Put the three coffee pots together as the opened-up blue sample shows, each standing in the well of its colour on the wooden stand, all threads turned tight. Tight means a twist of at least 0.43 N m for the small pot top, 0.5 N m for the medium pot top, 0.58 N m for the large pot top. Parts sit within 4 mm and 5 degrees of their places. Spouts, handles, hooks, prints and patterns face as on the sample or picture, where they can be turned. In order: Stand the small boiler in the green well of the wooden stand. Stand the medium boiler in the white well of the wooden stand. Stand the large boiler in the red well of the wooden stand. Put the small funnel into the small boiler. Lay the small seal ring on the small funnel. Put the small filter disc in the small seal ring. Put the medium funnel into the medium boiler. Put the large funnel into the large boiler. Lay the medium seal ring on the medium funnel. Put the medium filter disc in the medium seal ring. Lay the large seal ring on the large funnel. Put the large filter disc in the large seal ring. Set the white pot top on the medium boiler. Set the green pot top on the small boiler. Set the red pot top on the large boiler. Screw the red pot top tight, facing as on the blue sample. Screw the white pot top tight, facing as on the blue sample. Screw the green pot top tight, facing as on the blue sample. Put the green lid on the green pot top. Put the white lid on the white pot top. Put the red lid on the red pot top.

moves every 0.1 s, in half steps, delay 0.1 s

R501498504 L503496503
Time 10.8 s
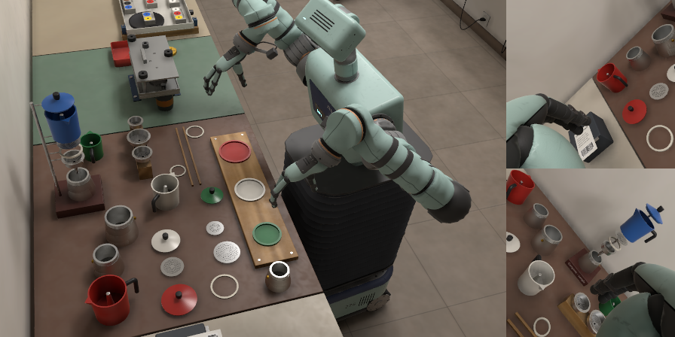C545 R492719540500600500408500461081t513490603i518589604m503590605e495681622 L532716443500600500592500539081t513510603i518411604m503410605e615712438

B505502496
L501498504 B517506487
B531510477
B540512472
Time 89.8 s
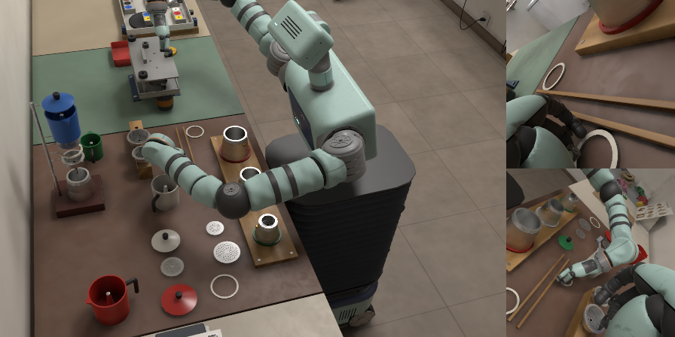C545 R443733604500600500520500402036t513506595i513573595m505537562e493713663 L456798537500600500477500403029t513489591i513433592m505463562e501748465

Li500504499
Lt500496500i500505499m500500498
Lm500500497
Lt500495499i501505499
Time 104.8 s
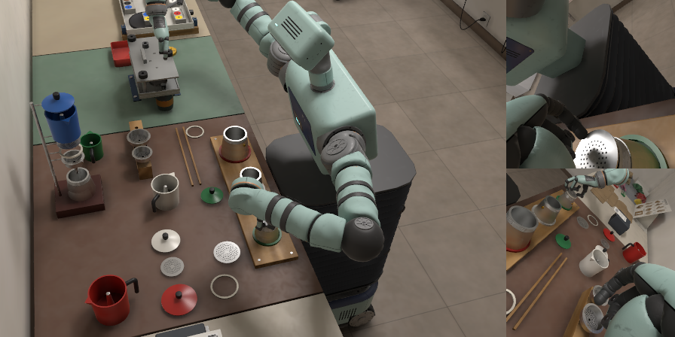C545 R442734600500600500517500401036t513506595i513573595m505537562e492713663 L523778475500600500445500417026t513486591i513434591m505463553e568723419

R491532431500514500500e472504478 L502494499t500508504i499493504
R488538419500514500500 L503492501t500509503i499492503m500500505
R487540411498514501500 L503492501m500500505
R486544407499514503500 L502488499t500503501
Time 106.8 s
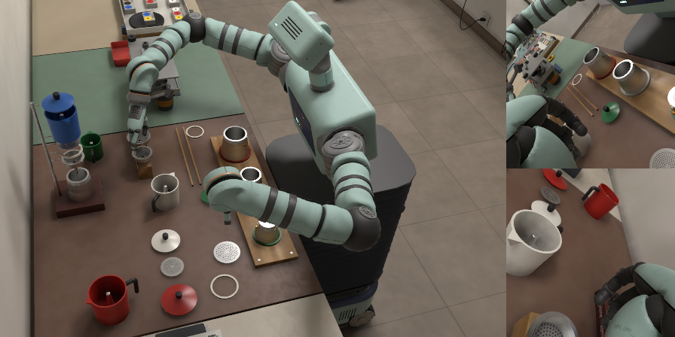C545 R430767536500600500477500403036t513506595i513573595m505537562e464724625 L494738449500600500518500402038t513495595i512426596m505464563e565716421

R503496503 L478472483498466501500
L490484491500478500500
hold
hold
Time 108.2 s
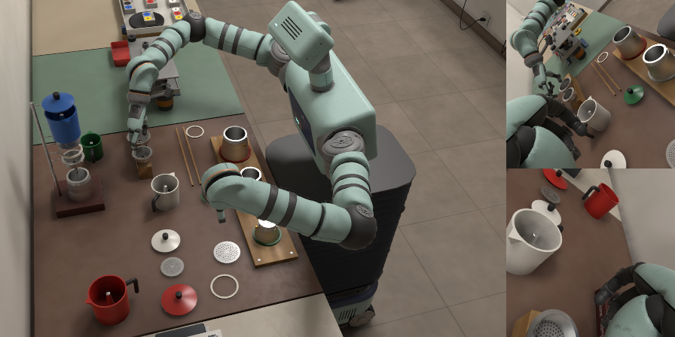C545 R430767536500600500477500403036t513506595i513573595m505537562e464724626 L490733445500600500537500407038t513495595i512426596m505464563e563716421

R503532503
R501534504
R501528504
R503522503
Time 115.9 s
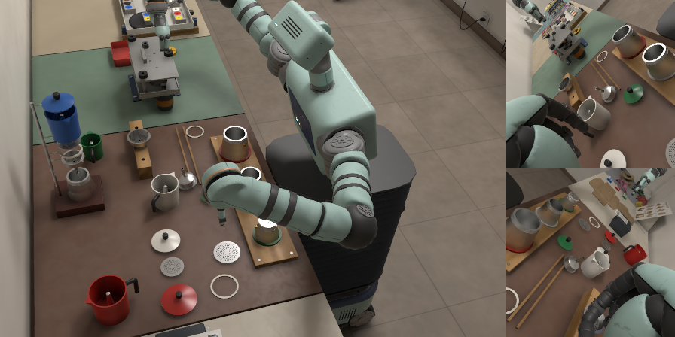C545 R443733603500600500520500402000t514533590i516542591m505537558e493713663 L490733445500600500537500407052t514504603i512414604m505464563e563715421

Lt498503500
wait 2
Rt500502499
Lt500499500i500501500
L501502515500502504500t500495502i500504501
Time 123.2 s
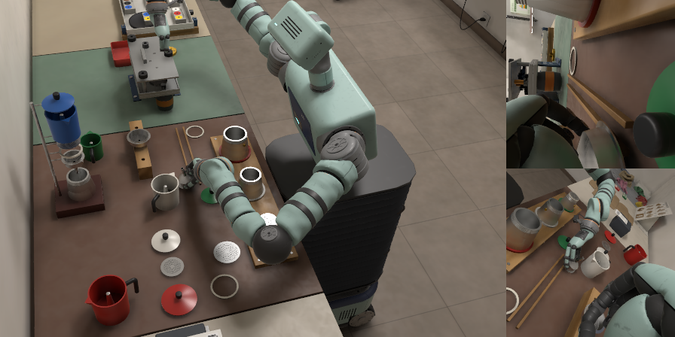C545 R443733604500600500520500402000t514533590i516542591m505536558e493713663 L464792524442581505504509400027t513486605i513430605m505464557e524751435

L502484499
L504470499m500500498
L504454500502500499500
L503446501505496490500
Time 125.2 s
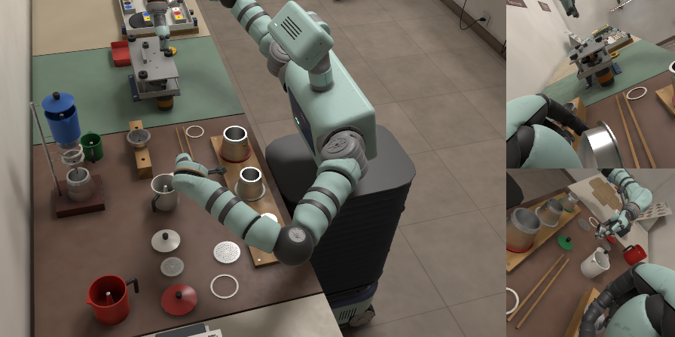C545 R443733603500600500520500402000t514533590i516542591m505536558e493713663 L471764502519590539555524420027t513486605i513430605m506463553e534740427

L514500454516488468500
L514506454516488468500
L515510456516488468500
L514518458516488468500
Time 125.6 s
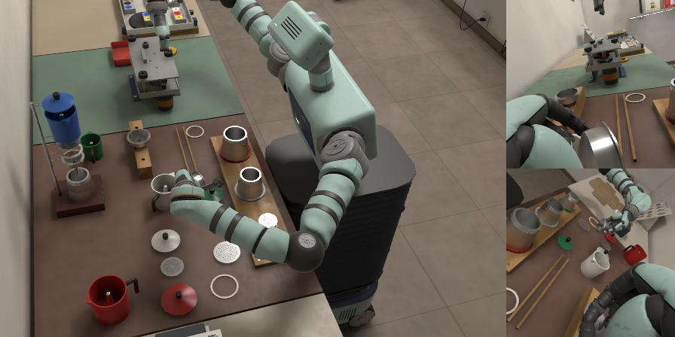C545 R443733603500600500520500402000t514533590i516542591m505536558e493713663 L474765492535578552567518428027t513486605i513430605m506463553e540742424

L512528463514490469500
L509536473514490469500
L507542480516488468500
L504546488514488469500
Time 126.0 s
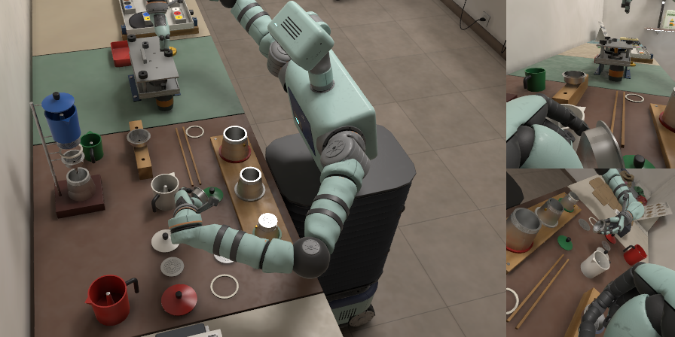C545 R443733603500600500520500402000t514533590i516542591m505536558e493713663 L477771485547561564576508436027t513486605i513430605m506463553e544746423

L502548495513488472500
L504548499509492484500
L503544501502498495500
L503526501
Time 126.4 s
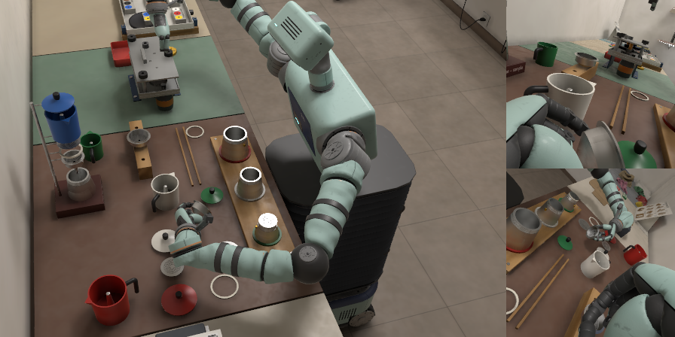C545 R443733603500600500520500402000t514533590i516542591m505536558e493713663 L477782484552547572581500442027t513486605i513430605m506463553e544752424

L503508501
hold
hold
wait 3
L501496502
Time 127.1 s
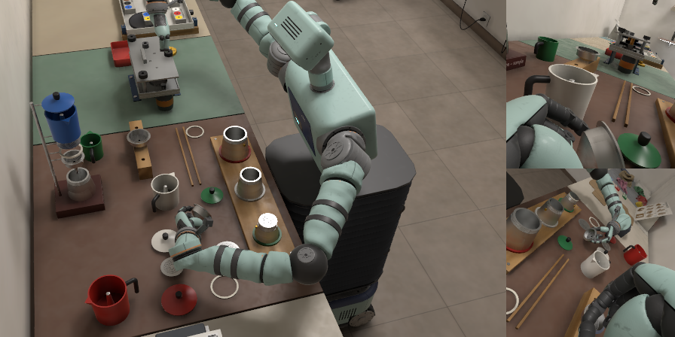C545 R443733603500600500520500402000t514533590i516542591m505536558e493713663 L477785484552547571581499442027t513486605i513430605m506463553e544754424

hold
hold
hold
L502506499
L502516499
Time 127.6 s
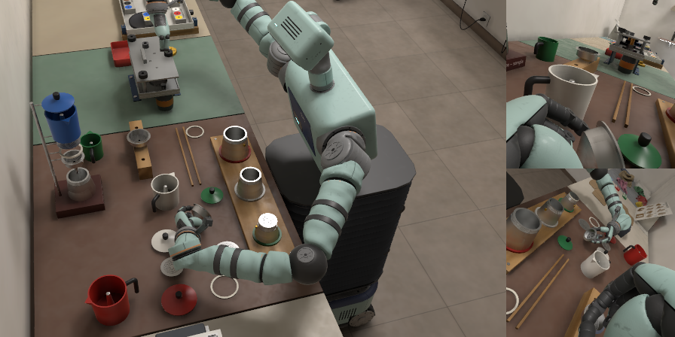C545 R443733603500600500520500402000t514533590i516542591m505536558e493713663 L477784484552547571581499442027t513486605i513430605m506463553e543754425

L502516499
L502512499
L503510501
L503508501
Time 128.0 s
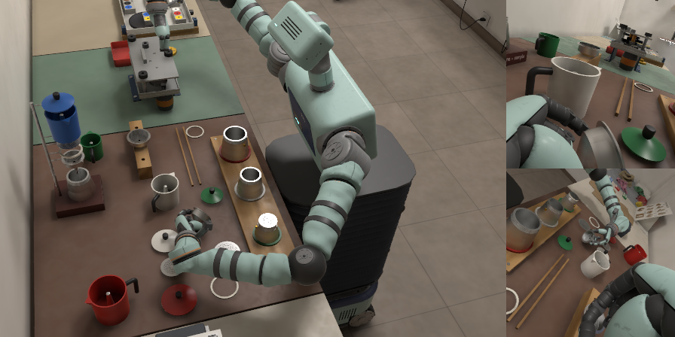C545 R443733603500600500520500402000t514533590i516542591m505536558e493713663 L477788484552547571581499442027t513486605i513430605m506463553e543756425

L503506501
L503504501
L502502499
L502500499
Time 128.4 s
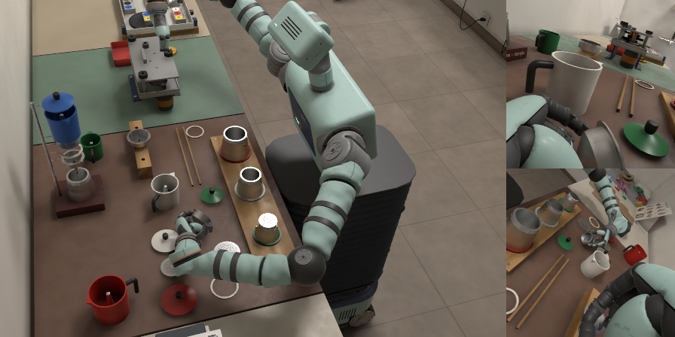C545 R443733603500600500520500402000t514533590i516542591m505536558e493713663 L477790484552547571581499442027t513486605i513430605m506463553e543757425

hold
hold
Lt502485497i500515498
Lt501495500i500505500
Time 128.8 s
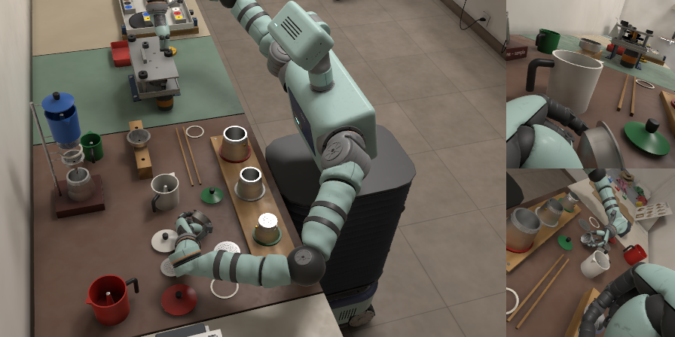C545 R443733603500600500520500402000t514533590i516542591m505536558e493713663 L477791484552547571581499442027t513486605i513430605m506463553e543757425

Lt500501500i500499500
Lt499501500i501499500
Lt500501500i501498500
Lt500502500i501498500
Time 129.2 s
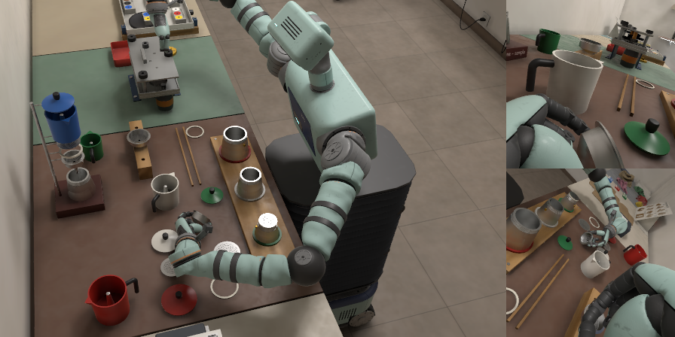C545 R443733603500600500520500402000t514533590i516542591m505536558e493713663 L477791484552547571581499442030t513488605i513428605m506463553e543757425

Lt500507500i500495500m500500501
Lt500513500i500490500m500501505
Lt500514500i500490500m500500505
Li500495500m500500505
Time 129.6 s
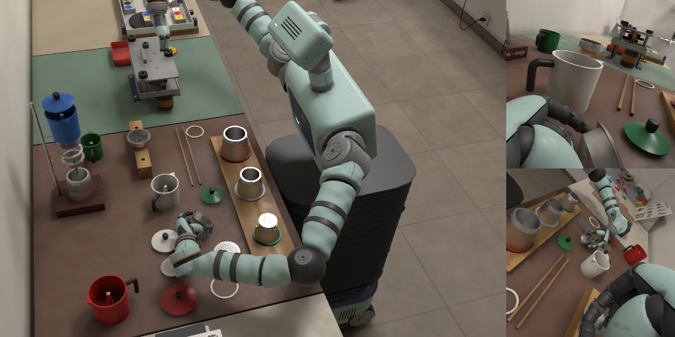C545 R443733603500600500520500402000t514533590i516542591m505536558e493713663 L477791484552547571581499442043t513497605i513420606m506463556e543757425

Lm500500505
Lt500501500
L502496499m500500503
L498484494499500503500
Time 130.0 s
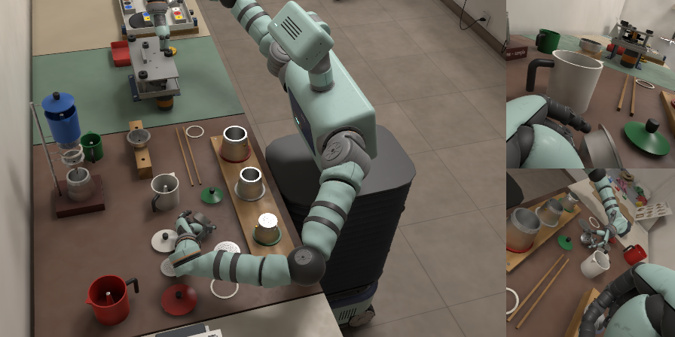C545 R443733603500600500520500402000t514533590i516542591m505536558e493713663 L477791484552547571581499442051t513504605i513418606m505463561e543757425

L493472488493500505500
L496472491483500511500
L501476497475500518500
L502478499472500521500
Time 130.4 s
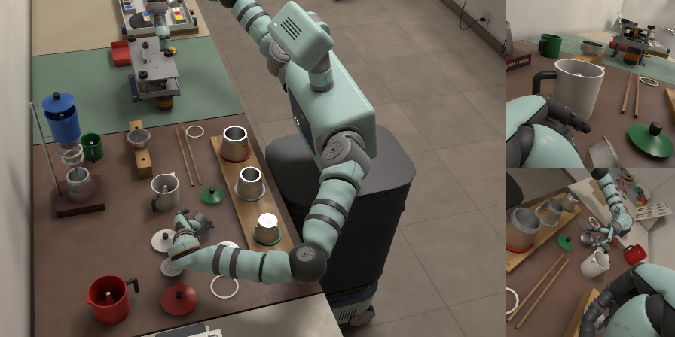C545 R443733603500600500520500402000t514533590i516542591m505536558e493713663 L475787482549557567581499442051t513504605i513418606m505463562e543753424

L503478501472500521500
L504476505471500520500
L507478506471500520500
L508478510472500521500
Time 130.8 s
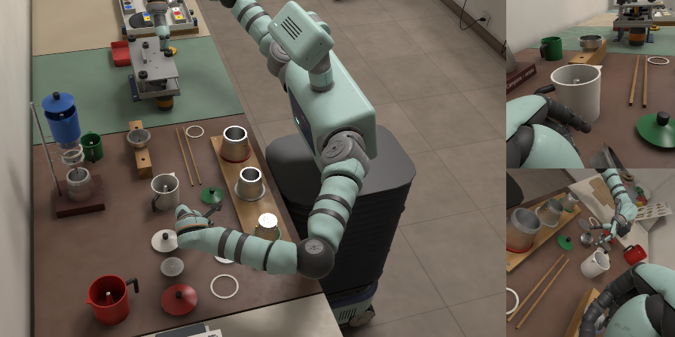C545 R443733603500600500520500402000t514533590i516542591m505536558e493713663 L475783482538577552581499442051t513504605i513418606m505463562e546745422

L508480510472500521500
L511482511471500520500
L511482513471500520500
L511484511471500520500
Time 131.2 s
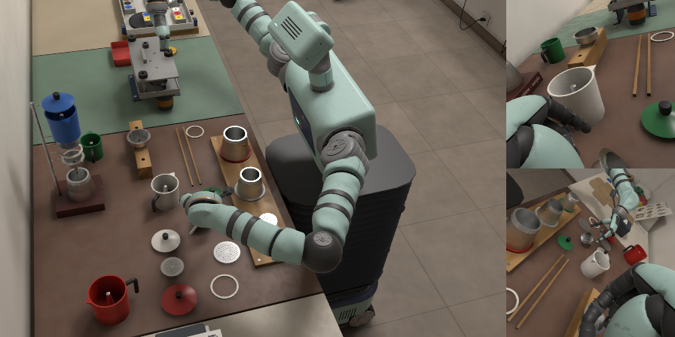C545 R443733603500600500520500402000t514533590i516542591m505536558e493713663 L477780484524591533581499442051t513504605i513418606m505463562e549737421

L511486511471500520500
L509488512473500519500e498500501
L508492516474504516500e486570503
L510492509476502516500e487608505
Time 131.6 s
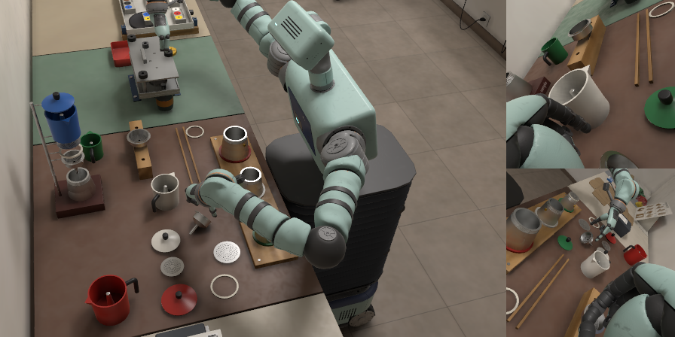C545 R443733604500600500520500402000t514533590i516542591m505536558e493713663 L478777486510599512581499442051t513504605i513418606m505463562e550733421

L506490500476496520500e488576509
L506490504472498521500e485542510
L508490510471500520500e480526510
L507492508476500516500e483514506
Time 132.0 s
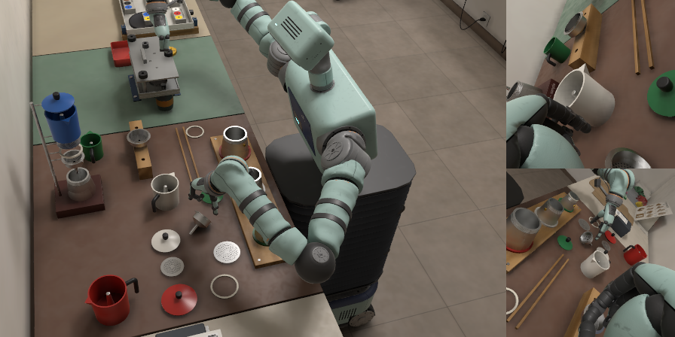C545 R443733603500600500520500402000t514533590i516542591m505536558e493713663 L479776487495600492582499442051t513504605i513418606m505463562e547749422

L503496503488500509500e491508504
hold
hold
hold
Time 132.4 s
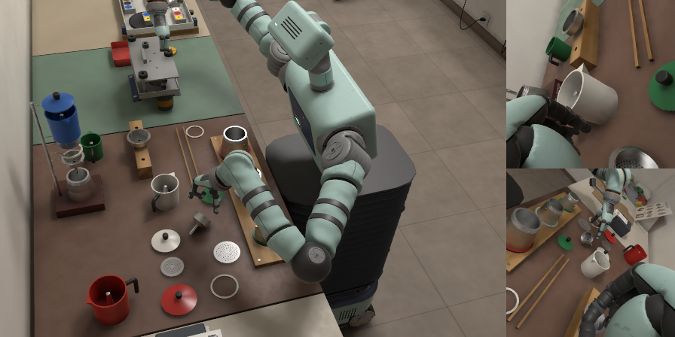C545 R443733603500600500520500402000t514533590i516542591m505536558e493713663 L479776487490598485582500443051t513504605i513418606m505463562e545751423

L500508494509504495500e506524504
L496520489517508487500e511546506
L494530485520508486500e514548508
L494536485518508487500e513536506
